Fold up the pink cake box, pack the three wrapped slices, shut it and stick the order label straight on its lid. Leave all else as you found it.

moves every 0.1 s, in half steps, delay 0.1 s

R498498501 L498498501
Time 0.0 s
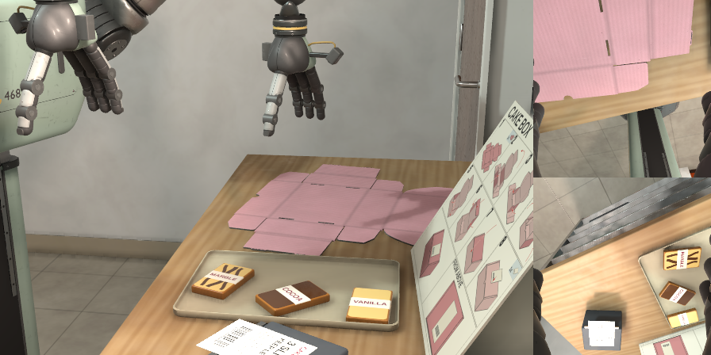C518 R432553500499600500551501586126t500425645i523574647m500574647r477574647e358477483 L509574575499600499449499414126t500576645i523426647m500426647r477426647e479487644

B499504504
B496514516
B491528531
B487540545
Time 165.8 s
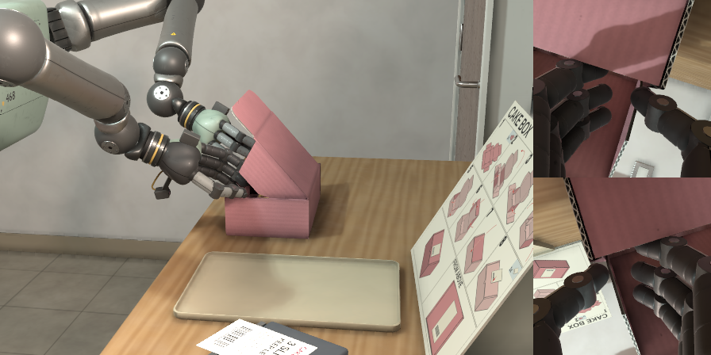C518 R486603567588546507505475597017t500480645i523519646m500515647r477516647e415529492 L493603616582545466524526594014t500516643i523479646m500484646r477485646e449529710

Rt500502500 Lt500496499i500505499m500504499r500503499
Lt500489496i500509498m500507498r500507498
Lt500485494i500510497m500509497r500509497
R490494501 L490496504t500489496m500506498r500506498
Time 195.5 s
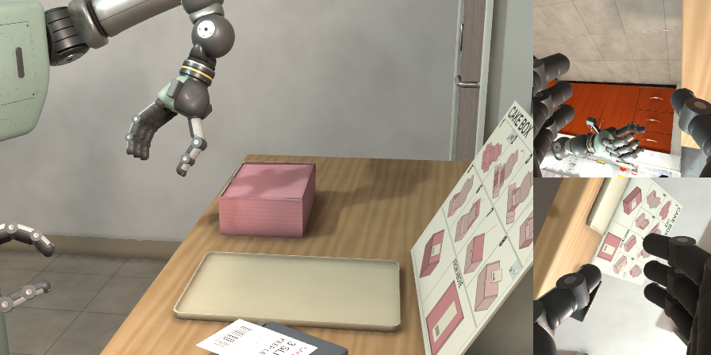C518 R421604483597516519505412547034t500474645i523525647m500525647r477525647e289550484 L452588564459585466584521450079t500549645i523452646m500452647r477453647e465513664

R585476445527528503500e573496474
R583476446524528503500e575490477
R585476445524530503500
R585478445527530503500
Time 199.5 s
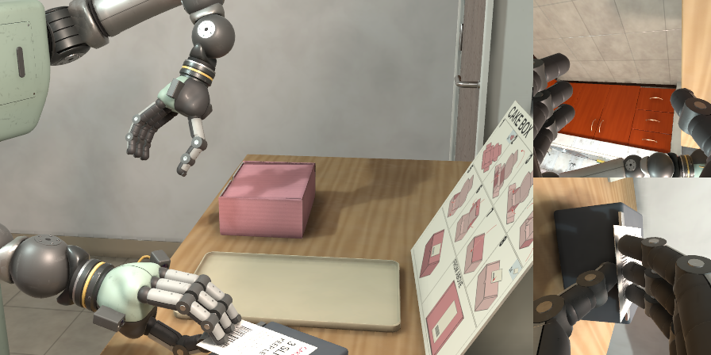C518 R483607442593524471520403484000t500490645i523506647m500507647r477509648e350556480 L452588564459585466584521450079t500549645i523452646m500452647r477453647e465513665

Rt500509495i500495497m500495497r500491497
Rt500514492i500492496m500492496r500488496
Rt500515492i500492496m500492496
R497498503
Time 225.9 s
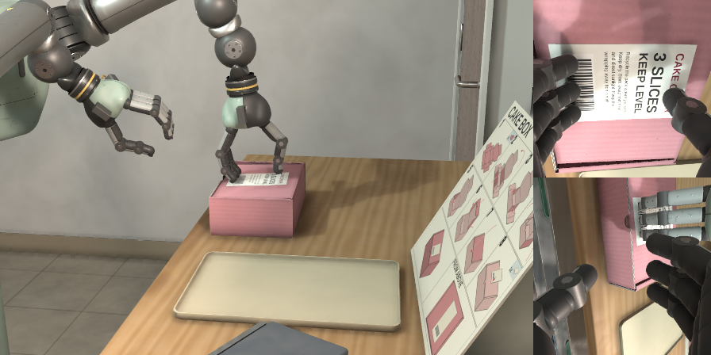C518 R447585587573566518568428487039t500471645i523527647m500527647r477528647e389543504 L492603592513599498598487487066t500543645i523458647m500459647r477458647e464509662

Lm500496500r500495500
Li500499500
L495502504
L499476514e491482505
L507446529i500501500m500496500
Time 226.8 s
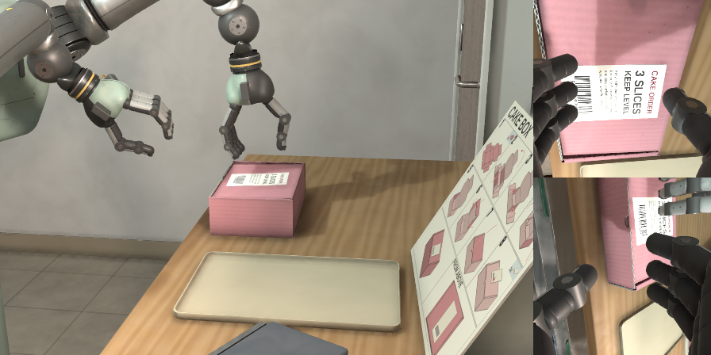C518 R447585588573566518568428487039t500471645i523527647m500527647r477528647e389543504 L496592602514599498598486486068t500542645i523458647m500457647r477456647e461504672

L533462580
L531460579e477480547
L531460579e473472539
L529462573e478482535
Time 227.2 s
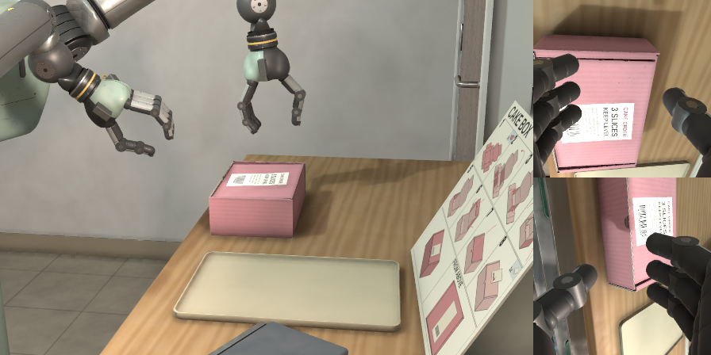C518 R447585588573566518568428487039t500471645i523527647m500527647r477528647e389543504 L504584620514599498598486486066t500542645i523459647m500459647r477459647e457502685

L518476545
L505492514
hold
hold
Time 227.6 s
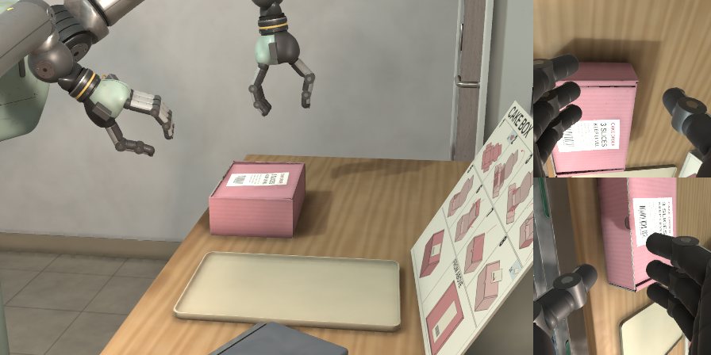C518 R447585588573566518568428487039t500471645i523527647m500527647r477528647e389543504 L508579631514599498598486486066t500542645i523459647m500459647r477459647e454499691

hold
hold
L494498500
hold
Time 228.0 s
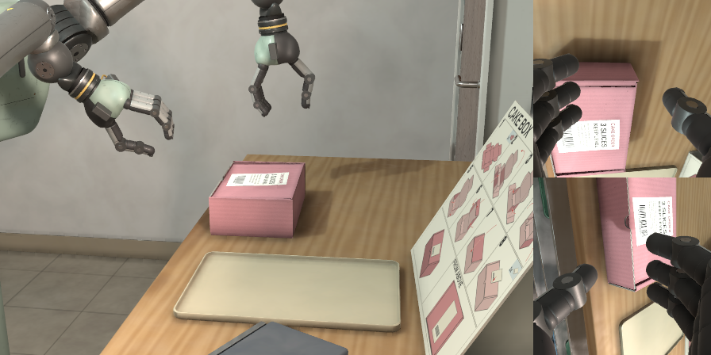C518 R447585588573566518568428487039t500471645i523527647m500527647r477528647e389543504 L508579630514599498598486486066t500542645i523459647m500459647r477459647e454499691

hold
hold
hold
hold
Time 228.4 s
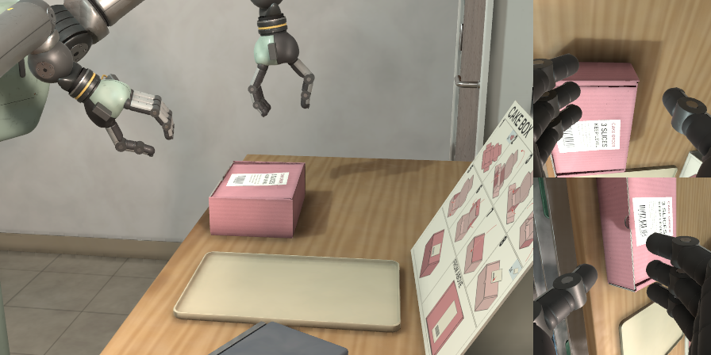C518 R447585588573566518568428487039t500471645i523527647m500527647r477528647e389543504 L508579630514599498598486486066t500542645i523459647m500459647r477459647e454499691

hold
hold
hold
hold
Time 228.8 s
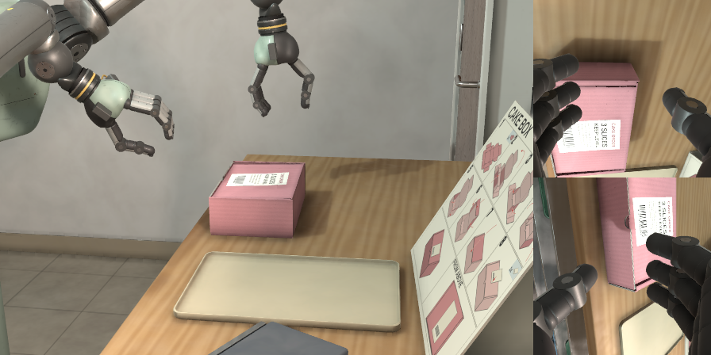C518 R447585588573566518568428487039t500471645i523527647m500527647r477528647e389543504 L508579630514599498598486486066t500542645i523459647m500459647r477459647e454499691

done
